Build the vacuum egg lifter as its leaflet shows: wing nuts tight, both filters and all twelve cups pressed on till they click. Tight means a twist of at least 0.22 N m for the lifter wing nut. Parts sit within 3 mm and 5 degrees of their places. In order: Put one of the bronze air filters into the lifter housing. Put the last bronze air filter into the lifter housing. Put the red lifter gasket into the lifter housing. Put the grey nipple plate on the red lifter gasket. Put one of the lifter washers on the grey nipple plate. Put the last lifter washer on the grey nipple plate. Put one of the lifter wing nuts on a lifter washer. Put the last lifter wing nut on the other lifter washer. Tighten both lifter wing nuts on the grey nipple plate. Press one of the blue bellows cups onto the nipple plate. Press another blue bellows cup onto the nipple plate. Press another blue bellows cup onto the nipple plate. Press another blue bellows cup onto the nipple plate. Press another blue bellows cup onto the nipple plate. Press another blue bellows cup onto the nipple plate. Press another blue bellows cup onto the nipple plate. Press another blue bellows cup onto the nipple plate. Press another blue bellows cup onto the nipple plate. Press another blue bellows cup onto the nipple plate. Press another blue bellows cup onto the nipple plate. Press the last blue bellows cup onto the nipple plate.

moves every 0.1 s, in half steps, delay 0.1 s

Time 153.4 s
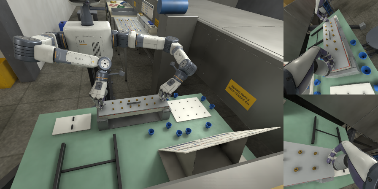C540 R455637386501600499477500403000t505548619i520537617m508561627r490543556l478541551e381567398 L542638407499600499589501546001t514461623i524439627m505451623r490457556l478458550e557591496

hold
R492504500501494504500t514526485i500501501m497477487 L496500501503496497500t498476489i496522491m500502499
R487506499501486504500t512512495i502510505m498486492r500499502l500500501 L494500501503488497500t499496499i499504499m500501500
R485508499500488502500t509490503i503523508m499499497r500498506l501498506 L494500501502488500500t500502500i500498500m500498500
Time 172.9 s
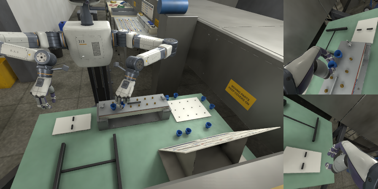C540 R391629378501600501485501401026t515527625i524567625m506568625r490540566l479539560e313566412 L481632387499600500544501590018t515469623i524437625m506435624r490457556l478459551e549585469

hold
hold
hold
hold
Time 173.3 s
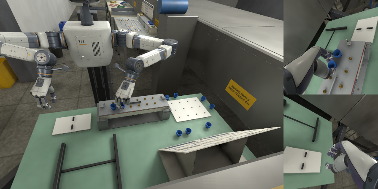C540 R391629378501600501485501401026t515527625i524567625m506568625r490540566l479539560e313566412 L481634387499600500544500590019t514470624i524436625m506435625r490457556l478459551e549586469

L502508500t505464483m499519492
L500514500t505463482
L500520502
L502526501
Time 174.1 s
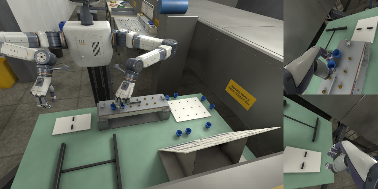C540 R391629379501600501485501401026t515527625i524567625m506568625r490540566l479539560e313566412 L481635387499600498544502590021t515471624i524436625m506434625r490457556l478459551e549587469

L502500500t500499500i500500501m500500501
L502498500t500502500i500498500m500498500
Lt500503500i500496500m500496500
Lt500507500i500492500m500493500r500501502l500501502
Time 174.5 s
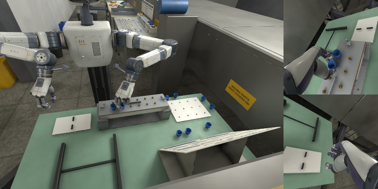C540 R391629378501600501485501401026t515527625i524567625m506568625r490540566l479539560e313566412 L481635387499600500544501590026t515474624i525434625m506432625r490457556l478459551e549586469

Lt500508500i499492500m500493500r500503503l501503503
Lt500505500i499496500m500497500r500501505l501502505
L500492500t500503500i499497500m500498500r500501503
L500478500
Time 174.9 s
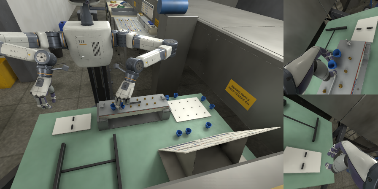C540 R391629378501600501485501401026t515527625i524567625m506568625r490540566l479539560e313566412 L481635387499600500544500590040t515481624i524426625m506426625r490459560l479461555e549586469

L512456497r500499503l500500502
L531438491r500499504e502470510
L561440481l500500502
L591464474r500500502l500500502
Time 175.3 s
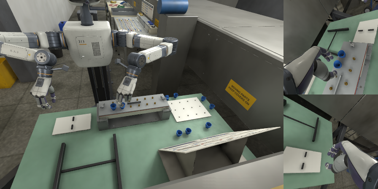C540 R391629378501600501485501401026t515527625i524567625m506568625r490540566l479539560e313566412 L485626386500600500544501590042t515482624i523425625m506425625r490458564l479461558e550583470

L610488470r500501501
L619500466
L619502466r500501501
L617500466
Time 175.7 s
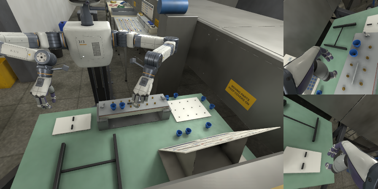C540 R391629378501600501485501401026t515527625i524567625m506568625r490540566l479539560e313567412 L503623381499600500544500590042t515482624i523425625m506425625r490459565l478461559e552583475

L615500466e499504494
L619500466501500498500e494500485
L617502466e491498480
L617508466
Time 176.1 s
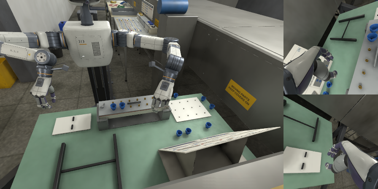C540 R391629378501600501485501401026t515527625i524567625m506568625r490540566l479539560e313566412 L527622374499600500544500590042t515482624i523425625m506425625r490459566l478461559e552584475

L613518467
L608536468
L596560473
L579584477
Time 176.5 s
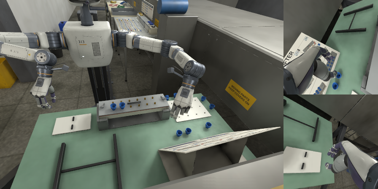C540 R391629378500600501485501401026t515527625i524567625m506568625r490540566l479539560e313567412 L552627367499600501544500590042t515482624i523425625m506425625r490459566l478461559e548586467

L556600485
L535606490
L518590496e487534478
L506566499
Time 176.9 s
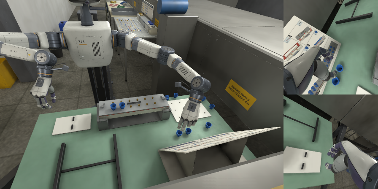C540 R391629378500600501485501401026t515527625i524567625m506568625r490540566l479539560e313567412 L562647364500600501544499590042t515482624i523425625m506425625r490459566l478461559e543594459

L502538500
hold
L500504500
hold
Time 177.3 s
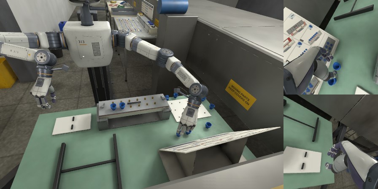C540 R391629378501600501485501401026t515527625i524567625m506568625r490540566l479539560e313567412 L562654364500600501544500590042t515482624i523425625m506425625r490459566l478461559e542598457

hold
L500510500
L500520500498502500500
L500530498
L500534498
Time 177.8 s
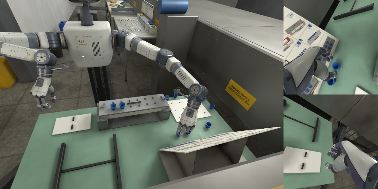C540 R391629378501600501485501401026t515527625i524567625m506568625r490540566l479539560e313567412 L562655364500600500544500590042t515482624i523425625m506425625r490459566l478461559e542599457

L498534499
L500528500
L500516500
hold
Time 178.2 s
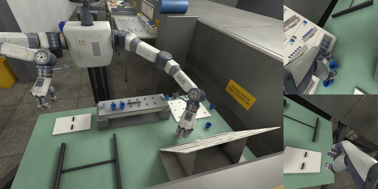C540 R391629378501600501485501401026t515527625i524567625m506568625r490540566l479539560e313567412 L562662364500600500545500589042t515482624i523425625m506425625r490459566l478461559e540602456

hold
Lt500495500i500506500m500506500
Lt500489500i500512500m500512500
Lt500489500i500512500m500512500
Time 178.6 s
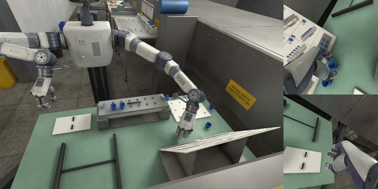C540 R391629378501600501485501401026t515527625i524567625m506568625r490540566l479539560e313567412 L562663364500600500545500590042t515482624i523425625m506425625r490459566l478461559e540603456

Lt500490500i500505500m500505500
Lt500496499i500503499m500502499
Lt502483495i499508497m500507496r500500498l501499498
Lt503472490i498515495m500514494r500500497
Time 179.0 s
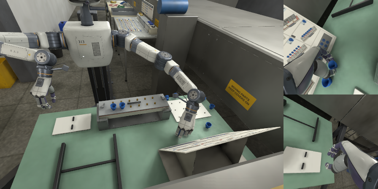C540 R391629378501600501485501401026t515527625i524567625m506568625r490540566l479539560e313567412 L562662364500600500545500590025t515474625i524434626m506434626r490459566l478461559e540603456

Lt503469487i498516494m500515493l501499497
L500498500t503469487i497518494m499516493r500500497
L500486500t503470488r500500497l500500498
L498468500t503472489r500500497l500500498
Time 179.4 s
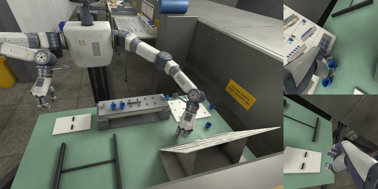C540 R391629378501600501485501401026t515527625i524567625m506568625r490540566l479539560e313567412 L562663364500600500545500590019t516470623i524436625m507436624r490459563l479460556e540603456

L491442504m500515494r500500497l500500498
L481420509
L461410516t502471488r500499497l500499498e535454551
L440414524e537456559
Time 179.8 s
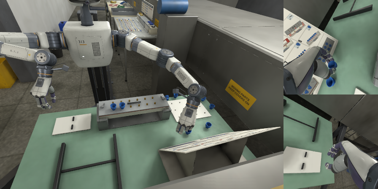C540 R391629378501600501485501401026t515527625i524567625m506568625r490540566l479539560e313567412 L560652365500600500544500590019t516470624i523436625m506437624r490460559l479460554e544598460

L419430532e535460560
L408446536r499499498l500499498e528470559
L400464538e522478550
L395472541e517488547
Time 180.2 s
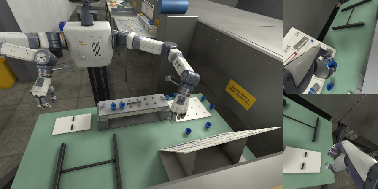C540 R391629378501600501485501401026t515527625i524567625m506568625r490540566l479539560e313567412 L546638370500600500544500590018t516470624i523436625m506437625r490458557l478459552e550590472

L393478542e515488536
L393476542
L392478540
L394476539
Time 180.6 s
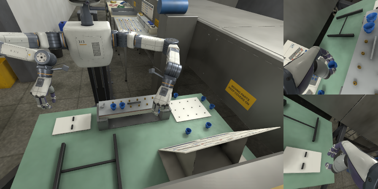C540 R391629378501600501485501401026t515527625i524567625m506568625r490540566l479539560e313567412 L525633378500600499544500590018t516470624i523436625m506437625r490458556l478458551e553587479

L394478539
L397478541
L402482538
L414486535
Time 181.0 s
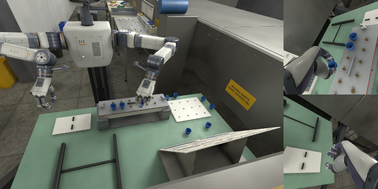C540 R391629378501600501485501401026t515527625i524567625m506568625r490540566l479539560e313567412 L507629385500600499544500590018t516470624i523436625m506437625r490458556l478458551e554586481

L443504522
L478520509
L498522500e500502500
Le500494502
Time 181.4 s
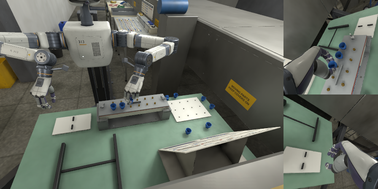C540 R391629378501600501485501401026t515527625i524567625m506568625r490540566l479539560e313567412 L492629391500600499544500590018t516470624i523436625m506437625r490458556l478458551e553586479

hold
Lt501471488r500499500
hold
L501504498t501467486i498518494m499516493
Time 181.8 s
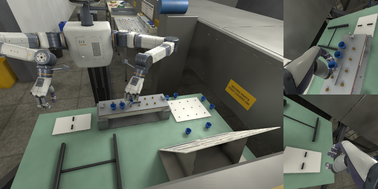C540 R391629378501600501485501401026t515527625i524567625m506568625r490540566l479539560e313567412 L493630391500600500545500590018t516470624i523436625m506437625r490458556l478458551e553585479

L501508494t502466485i498518493
L500512492m499517492
L500514492
L501514496
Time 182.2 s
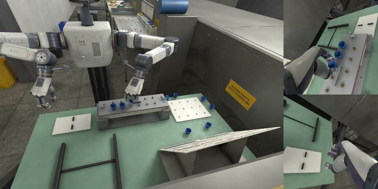C540 R391629378501600501485501401026t515527625i524567625m506568625r490540566l479539560e313567412 L493631390500600500545500590018t514470623i523437625m506437625r490457556l478458551e553585478

L502516500
L500514500
L500514500
Lt505466485
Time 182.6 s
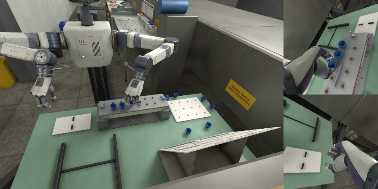C540 R391629378501600501485501401026t515527625i524567625m506568625r490540566l479539560e313567412 L493633389500600499545501590018t513470623i523437625m507437625r490457556l478458551e553586478

hold
hold
L500506502
L500514500t506463482i497519493m499518491
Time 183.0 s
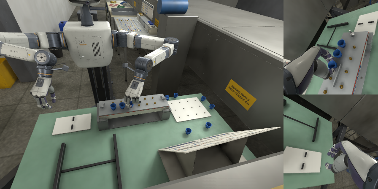C540 R391629378501600501485501401026t515527625i524567625m506568625r490540566l479539560e313567412 L493634389500600500545500590020t513471624i524436625m507436625r490457556l478458551e553586478

L500520500t507462482i497520493
L500524500
L500524502
hold
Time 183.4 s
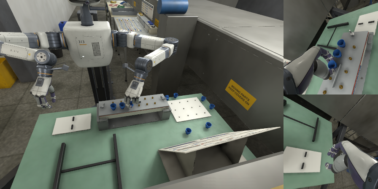C540 R391629379501600501485501401026t515527625i524567625m506568625r490540566l479539560e313567412 L493635389500600498545502590020t513472624i525436625m507437624r490457556l478458551e553587478

L500522502
Lt508461482m498518493
hold
L500514500t504479493i498510497m499509497
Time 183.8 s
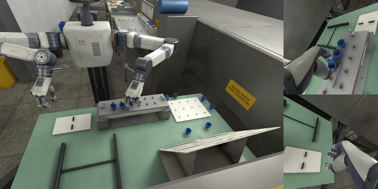C540 R391629379501600501485501401026t515527625i524567625m506568625r490540566l479539560e313567412 L493635389500600498545502590020t513472624i525437625m506437624r490457556l478458551e553587478

L500504500t501500500i500501500m501500500
L500498500t500502500i500498500m501498500
Lt500504500i500496500m501496500
Lt501507500i500492500m501491500r500501502l500501501
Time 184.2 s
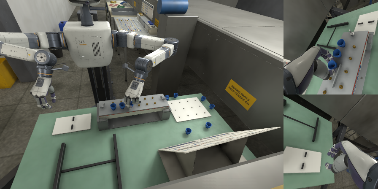C540 R391629378501600501485501401026t515527625i524567625m506568625r490540566l479539560e313567412 L493635389500600500545501590024t513475624i525435625m506436625r490457556l478458551e553587478

Lt502507500i499492500m501490500r500503503l501503503
Lt502503500i499495500m500495500r500502506l500501504
L500496500t502504501i499496500m500496501r500501504l500501503
L500484500r500500503l500499504
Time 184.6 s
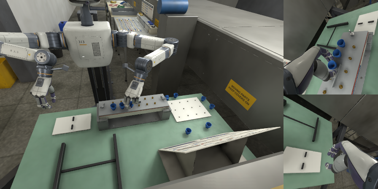C540 R391629378501600501485501401026t515527625i524567625m506568625r490540566l479539560e313567412 L493635390500600500545500589039t514481624i524427625m507426625r490460559l478460554e553587478

L504466499m500498500r500500502l501501504
L523446493500496500500r500500502l501501504
L546436487500494500500t500499500r500500502
L579452479500490500500r500500502
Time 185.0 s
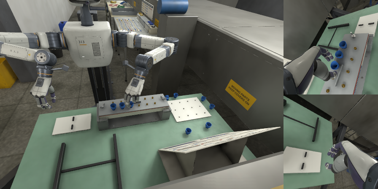C540 R391629378501600501485501401026t515527625i524567625m506568625r490540566l479539560e313567412 L493631389500600500544500590044t515483625i524424625m507424625r490460563l478461558e553585478

L605478475500488500500r500500502
L621498471500486500500e507500523
L622502469500484500500e503496514
L620502469500484500500
